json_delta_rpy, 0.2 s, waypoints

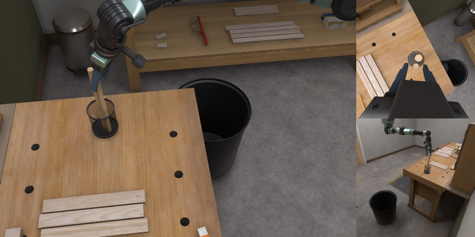R 482 479 1129, 33 8 -94, 21 -98 -1, 40. Camera -119 895 1858, 39 -48 -79, -78 -62 -1

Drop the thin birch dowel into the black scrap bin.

{"arm": {"position": {"x": 0.2, "y": -0.1, "z": 0.0}, "grip": 0.00}}
